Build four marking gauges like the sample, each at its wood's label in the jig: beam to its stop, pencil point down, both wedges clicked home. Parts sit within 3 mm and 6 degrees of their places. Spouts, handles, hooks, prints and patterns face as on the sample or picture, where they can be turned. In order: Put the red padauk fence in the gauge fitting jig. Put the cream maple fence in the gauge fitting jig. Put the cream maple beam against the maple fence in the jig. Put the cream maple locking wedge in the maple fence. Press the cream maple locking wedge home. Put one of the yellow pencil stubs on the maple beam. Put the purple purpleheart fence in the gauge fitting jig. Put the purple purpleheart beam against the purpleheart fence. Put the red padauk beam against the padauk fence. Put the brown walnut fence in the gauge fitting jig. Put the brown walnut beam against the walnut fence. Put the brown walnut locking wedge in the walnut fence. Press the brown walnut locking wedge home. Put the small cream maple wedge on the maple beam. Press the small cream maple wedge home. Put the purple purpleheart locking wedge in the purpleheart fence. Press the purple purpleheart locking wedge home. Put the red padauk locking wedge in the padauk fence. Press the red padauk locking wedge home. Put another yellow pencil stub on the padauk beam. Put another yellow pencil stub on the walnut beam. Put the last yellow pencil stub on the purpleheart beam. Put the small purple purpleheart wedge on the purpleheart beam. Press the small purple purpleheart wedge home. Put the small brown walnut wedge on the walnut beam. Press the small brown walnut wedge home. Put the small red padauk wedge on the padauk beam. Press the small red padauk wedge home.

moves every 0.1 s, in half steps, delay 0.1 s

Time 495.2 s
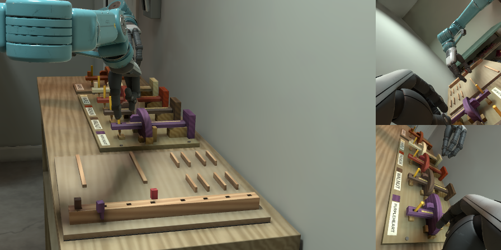C516 R473574535501600504525496597027t515518624i515577625m506544575e448520439 L468559608520585451468553578005t516463625i521444625m504443625e388555663

R530508396498438501500t500508500i500495500
R529508393500440500500t500503500i500495500
R524508390500444500500t500499500i500499500e478504479
R515508390500454500500t500499500i500497500m500500499
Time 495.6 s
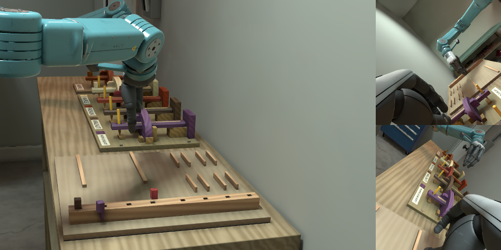C516 R480575513499600504484496599015t515526625i515569625m506544575e442523432 L468559608520585451468553578005t516463625i521444625m504443625e388555663

R504508390498466501500t500502500m500500499
R494510388497478499500t501502500
R487510386497488499500m500500501
R483510388498494501500t500501500m500500501
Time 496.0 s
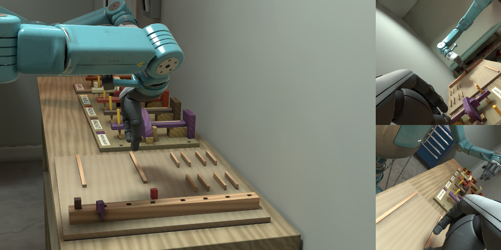C516 R480577490499600504464496593014t515526625i515567625m506543574e434524426 L468559608520585451468553578005t516463625i521444625m504443625e388555663

R483510388498496501500
R483510388498496501500
R483508388498496501500
R485508398
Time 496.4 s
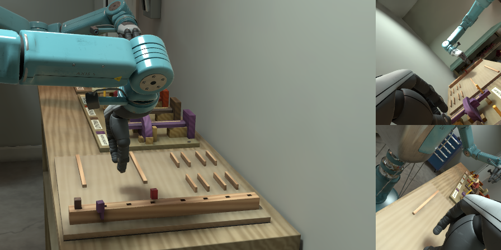C516 R477579466499600504461496592013t515527625i515567625m506543574e424524420 L468559608520585451468553578005t516463625i521444625m504443625e388555663

R488506414498498501500
R490506435498498501500
R493504457
R497502477
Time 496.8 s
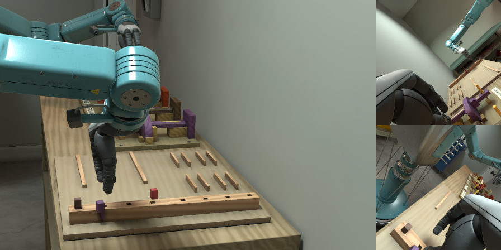C516 R474580450499600504460496592013t515527625i515567625m506543574e420524418 L468559608520585451468553578005t516463625i521444625m504443625e388555663

R499500492
hold
hold
R500506500498494501500
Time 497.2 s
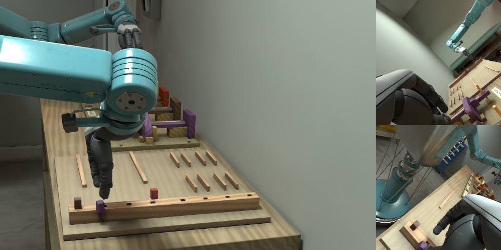C516 R474580448498600504460496592013t515527625i515567625m506543574e420524418 L468559608520585451468553578005t516463625i521444625m504443625e388555663

R499514498498490501500
R499526498500492500500
R500532500
R501526502
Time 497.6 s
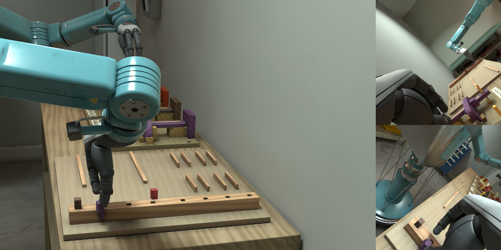C516 R474585448498600503455496589013t515527625i515567625m506543574e421524419 L468559608520585451468553578005t516463625i521444625m504443625e388555663

R500518500
R500510500
hold
hold
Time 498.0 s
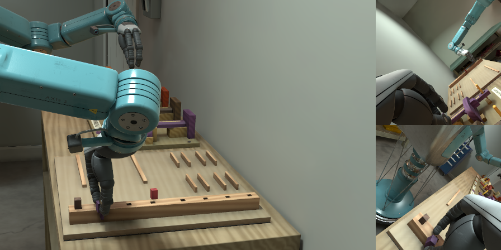C516 R474587448498600503455496589013t515527625i515567625m506543574e422525419 L468559608520585451468553578005t516463625i521444625m504443625e388555663

Rt500503500i500497500
Rt500505500i500495500
Rt500505500i500495500
Rt500505500i500494500
Rt500505500i500494500
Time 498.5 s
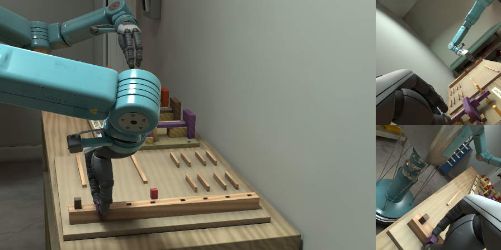C516 R474587448498600503455496589006t515532625i516562626m506543574e422525419 L468559608520585451468553578005t516463625i521444625m504443625e388555663

Rt500505500i501494500
Rt500503500
Rt500504498i501495498m500500499
Rt500507497i501493497m500500497
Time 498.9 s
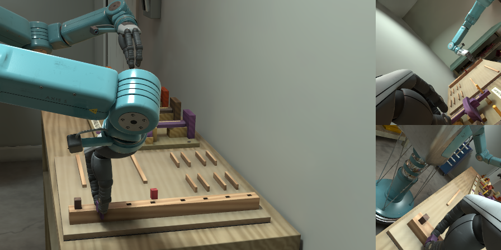C516 R474587448498600503455496589001t515534625i516558626m506543574e422525419 L468559608520585451468553578005t516463625i521444625m504443625e388555663

hold
Rt501508498i501493498m500500497
Rm500500497
Rm500500497
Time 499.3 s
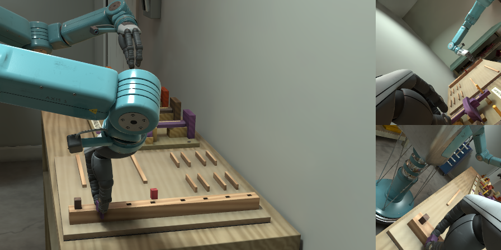C516 R474587448498600503455496589000t515535624i516557626m506544571e422525419 L468559608520585451468553578005t516463625i521444625m504443625e388555663

hold
R500492500m500500497
R500476500
R500464504
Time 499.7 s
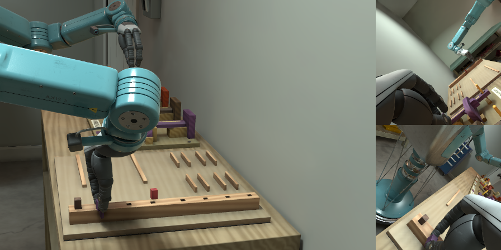C516 R474585448498600503455496589000t515535624i516557626m506544567e421524419 L468559608520585451468553578005t516463625i521444625m504443625e388555663

R498462512m500500497
R498470531
R494484559500502500500
R491494586500504500500
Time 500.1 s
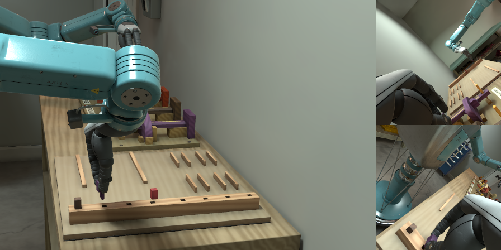C516 R473579454498600503456497590000t515535624i516557626m506544564e421524418 L468559608520585451468553578005t516463625i521444625m504443625e388555663

R488498607500506500500
R488498618500506500500
R487498620
R487498618502504499500e538500519
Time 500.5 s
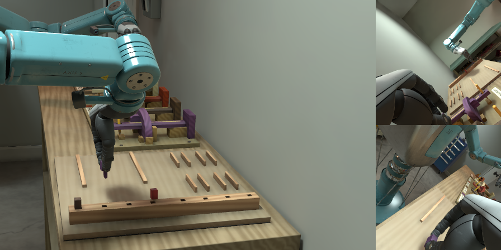C516 R471579477499600502459498591000t515535624i516557626m506544564e425524420 L468559608520585451468553578005t516463625i521444625m504443625e388555663

R488498618502506499500e544494523
R489498619502506499500
R487498620503506501500
R487498620503506501500
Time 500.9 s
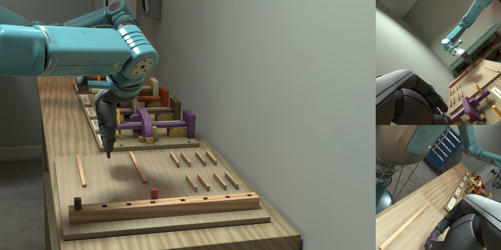C516 R468578502499600502463497593000t515535624i516557626m506544564e435524427 L468559608520585451468553578005t516463625i521444625m504443625e388555663

R487498618
R487498618500504500500
R489498619500506500500e567492572 L500500500
R489498619502506499500
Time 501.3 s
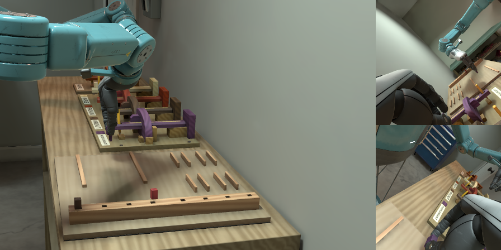C516 R466578527498600502466497594000t515535624i516557626m506544564e449523440 L468559608520585451468553578005t516463625i521444625m504443625e388555663

R489498619502506499500
R487498614502506499500
R488498607e543490588
R492498586502504499500
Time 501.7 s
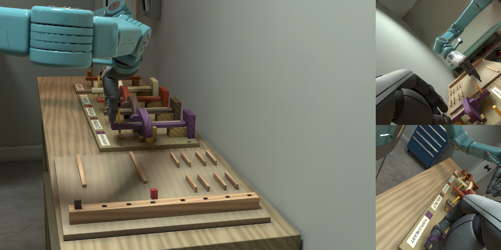C516 R463578551498600503469497595000t515535624i516557626m506544564e461522458 L468559608520585451468553578005t516463625i521444625m504443625e388555663

R495498561
R498500531
R498500512t502507498m500501500
R501500502
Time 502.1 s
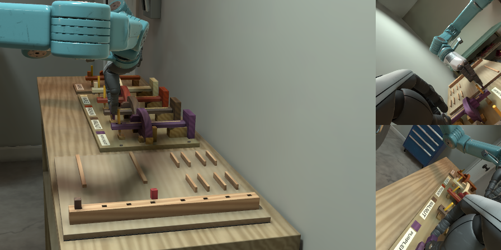C516 R462577559499600503470497595001t515535624i516557626m506544564e463521465 L468559608520585451468553578005t516463625i521444625m504443625e388555663

hold
hold
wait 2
R501500497
hold
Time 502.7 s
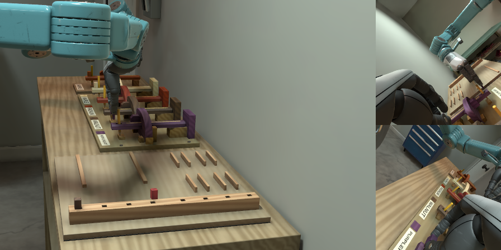C516 R462577559499600503470497595001t516535624i516557626m506545564e463521465 L468559608520585451468553578005t516463625i521444625m504443625e388555663

hold
hold
R507502501501498497500 L509506490504498500500
R512504504500496496500 L519514477510496502500
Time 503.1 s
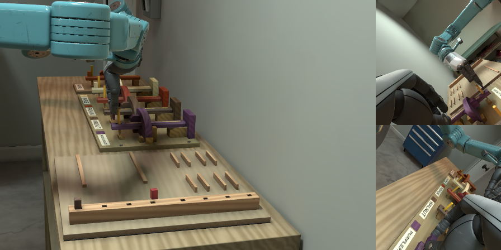C516 R463577559499600504470496595001t516535624i516557626m506545564e463522465 L469560608520585452467552579005t516463625i521444625m504443625e388555662

R510508502501496497500 L537526454516494508500
R504510500 L553536435524492512500
R502512499 L564544419530490514500
R500510500 L570548414532488515500
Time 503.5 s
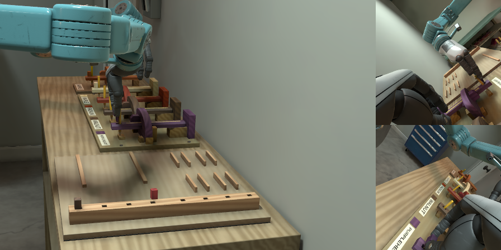C516 R464579559500600504468496595001t516535624i516557626m506545564e463523466 L478567596515593467460537584005t516463625i521444625m504443625e400553655

R500510500 L571552412532488515500
R500508500 L571552412532488515500
R502510499 L567548416530488516500
R503512501 L562544424528490514500
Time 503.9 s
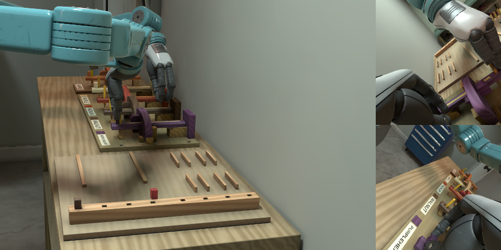C516 R464581559500600504468496595001t516535624i516557626m506545564e463524466 L492578579506599489450512586005t516463625i521444625m504443625e418547637

R503510501 L546534444520492511500
R501508502t501506498i501494498 L529520466514494507500
Rt500502500i500498500 L514510486
Rt500499500i500501500
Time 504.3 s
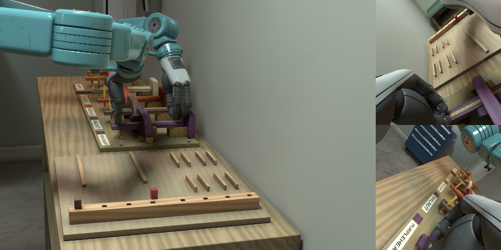C516 R465583560500600504468496595001t516535624i516558626m506545564e463525466 L499583571500600500446500584005t516463625i521444625m504443625e425542623

Rt500499500i500501500
Rt500498500i500502500
Rt500498500i499502500
Rt500495500i499506500m500500501
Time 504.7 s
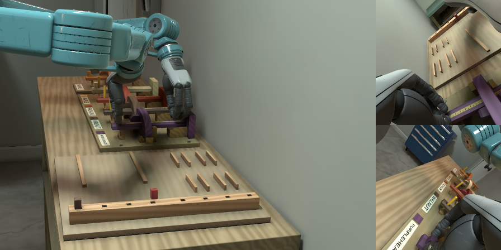C516 R465583560500600504468496595005t516532625i516560626m506545564e463525466 L499583571500600500446500584005t516463625i521444625m504443625e425542623

Rt500496500m500499505
Rm500500504
Rm500499506
Rm500499505
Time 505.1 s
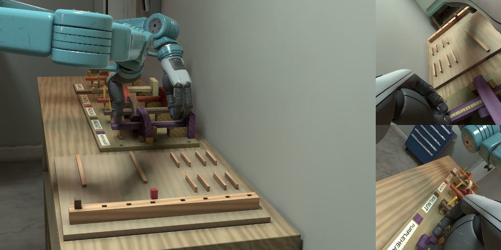C516 R465583560500600504468496595011t516529625i515565626m506544569e463525466 L499583571500600500446500584005t516463625i521444625m504443625e425543623

Rt499500500i500500499
Rm500500502
Rm500500502
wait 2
R500492500 L499502498
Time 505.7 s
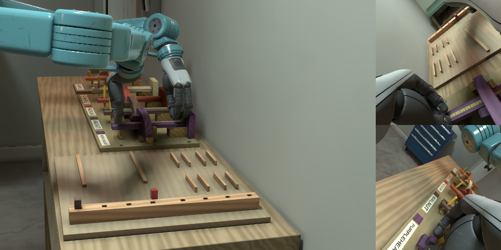C516 R465583560500600504468496595010t515529625i515565625m507543574e463525466 L499583571500600500446500584005t516463625i521444625m504443625e425543623

R500484500 L499504498
R497478508501500502500 L499508498
R492480516501502502500e504484516 L500512500
R491488519499502503500 L500512500
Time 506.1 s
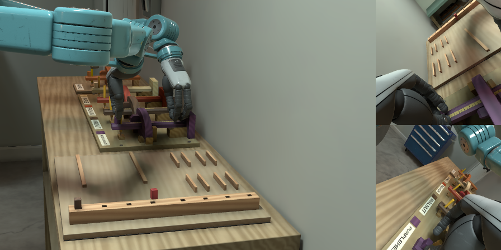C516 R464579561500600504468496595010t515529625i515565625m507543574e464523467 L499584571500600500446500584005t516463625i521444625m504443625e425543623

R492498516499504503500 L500508500
R496502512 L500508500
R498504505 L499510503m501499501
R500506500 L499512503t499499499
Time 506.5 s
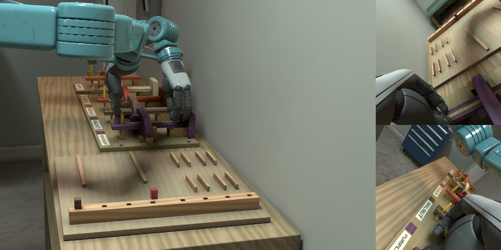C516 R463579564499600504470496595010t515529625i515565625m507543574e464522470 L499584570501600500446501584005t516464625i521444625m504444624e425544623

R501510497 L499514503
R503516497 L497518503m500499502
R503522497 L497522503m500498502
R503528497 L498526505t500499500
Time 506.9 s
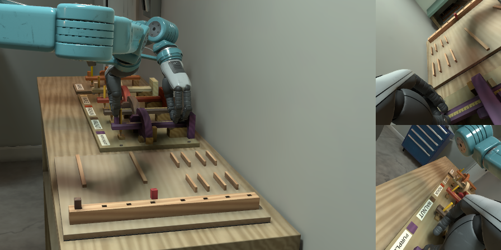C516 R463580563499600504470496595009t516530624i515565625m507543574e464523469 L499585570502600500446501584004t515463624i521444625m504445624e424544623

R503534497 L498530505t501494498i500503499m500499501
R503536497t499497500 L496532506t502488496i500507497m500501500
R503536497t499496501 Lt502485495i499509497m500503500
L499532507t503483493i499510496m500504499
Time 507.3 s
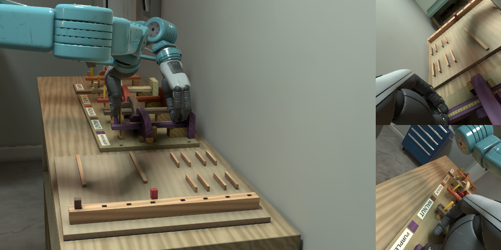C516 R463581563500600504471496596007t516532623i515565625m507543574e464523469 L499585570502600499446502584000t514460623i521446624m505446623e424544623

Rt498494502 Lt503488496i499507497m500501500
R502524499 L500526506t502494498i500504499m500498501
R501514502t498493503 L502520506t502498500i500501500m500496502
R502502504t498492503 L502512504
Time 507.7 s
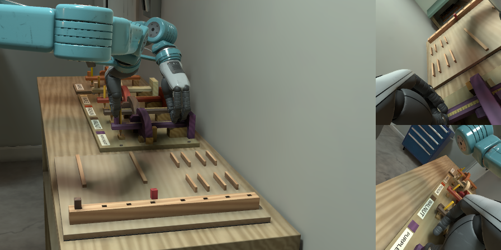C516 R463580563499600503470497595008t516531623i515565625m507543574e464523470 L499585570501600499446501584000t514460623i521446624m505447623e424544623

R501490502 L501504502
R501482502t498493501 L503498501e503488501
R500476500t499498500 L503490501
R500470500t501503499e499480498 L501480502
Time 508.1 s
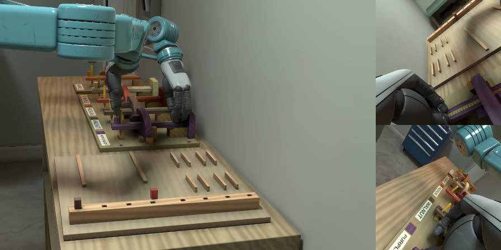C516 R463577564499600504470496595015t514524625i515565625m507543574e464522469 L499584571500600500446500584000t515459623i521446624m505444624e425543623

R500468500t501505499e499480498 L500474500t500504501i501497501m500499501
R500474500e499482503 L500476500
R500482500 L500482500t500504501i500498501
hold
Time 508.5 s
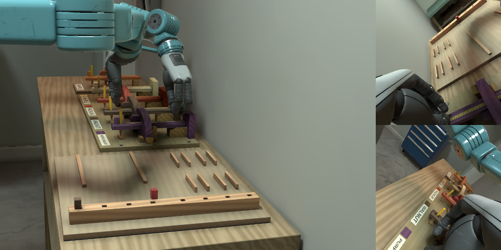C516 R463572564499600504470496595011t515528624i515565625m507543574e464518469 L499579571500600500446500584004t515462624i521443625m504443625e425540624

R500498500
hold
hold
hold
R503502492
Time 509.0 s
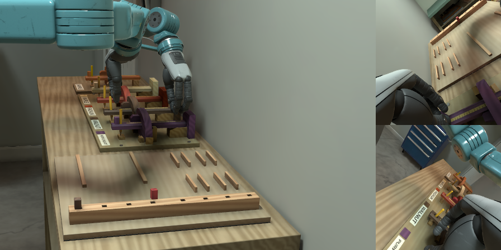C516 R463571564499600504470496595010t515529624i515565625m507543574e464518469 L499579571500600500446500584005t515463624i521443626m504443625e425540624

R506502478
R509504455
R516506435
R520508414
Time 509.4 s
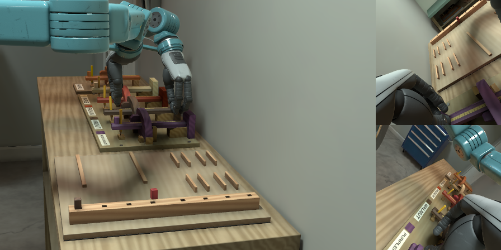C516 R465572555499600504470496595010t515529624i515565625m507543574e462520461 L499579571500600500446500584005t515463624i521443626m504443625e425540624

R524510397
R525510388e454508415
R527510387e449504419
R527508387e449504430 L500500500
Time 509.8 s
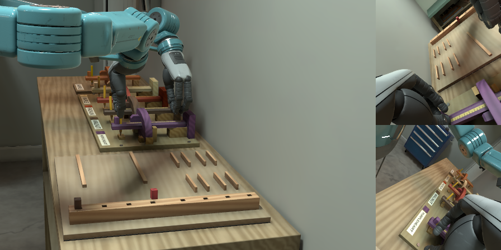C516 R470573533499600504470495595010t515529624i515565625m507543574e452522444 L499579571500600500446500584005t515463624i521443626m504443625e425540624

R527510387
R522510387
R516510387
R505510387
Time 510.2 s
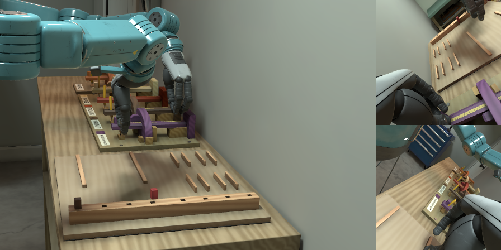C516 R474575509499600504470495595010t515529624i515565625m507543574e440524431 L499579571500600500446500584005t515463624i521443626m504443625e425540624

R496508387t500499500i500501500
R485510387
R479510387
R476510386
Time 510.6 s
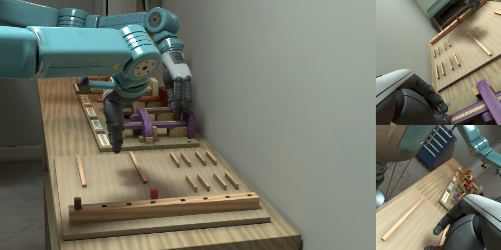C516 R472577486499600504470495595012t515528624i515566625m507543575e426524421 L499579571500600500446500584005t515463624i521443626m504443625e425540624

R478508386
R479510387498502501500
R479510392
R480508406e457502485
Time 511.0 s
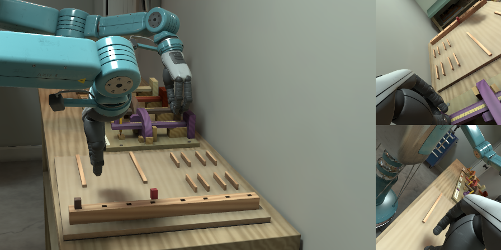C516 R467579462499600504471496596012t515528624i515566625m507543575e413523415 L499579571500600500446500584005t515463624i521443626m504443625e425540624

R485506422e469504489
R490504446
R492502466
R496502484
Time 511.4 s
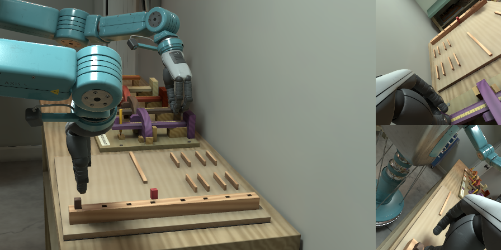C516 R465580450499600504471496596012t515528624i515566625m507543575e408523414 L499579571500600500446500584005t515463624i521443626m504443625e425540624

hold
hold
hold
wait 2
R500506500
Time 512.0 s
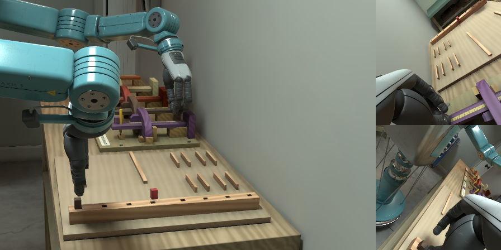C516 R464580449499600504471496596012t515528624i515566625m507543575e408523414 L499579571500600500446500584005t515463624i521443626m504443625e425540624

R500514500497502499500
R500526500
R500532500
R500528500
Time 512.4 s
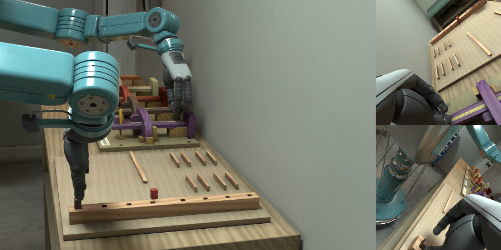C516 R464584449499600503472497596012t515528624i515566625m507543575e408523414 L499579571500600500446500584005t515463624i521443626m504443625e425540624

R500518500
R500508500
hold
hold
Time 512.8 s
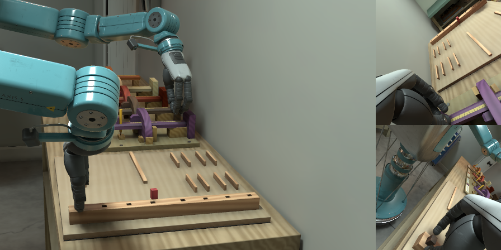C516 R465587449499600503472497596012t515528624i515566625m507543575e408523414 L499579571500600500446500584005t515463624i521443626m504443625e425540624

Rt501503500i500498500
Rt500505500i500496500
Rt500505500
Rt500505500i500496500
Rt500505500i500496500
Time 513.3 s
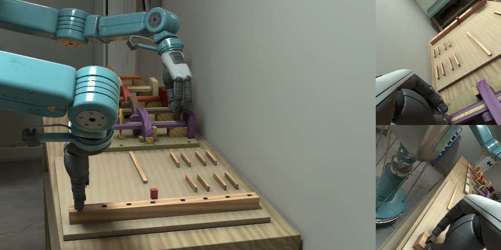C516 R465587449499600503472497596004t515533624i515562625m507543575e408523414 L499579571500600500446500584005t515463624i521443626m504443625e425540624

Rt500504500i500496500
Rt500505500i501496500
Rt500502499i500498499
Rt501506498i501495498m500500498
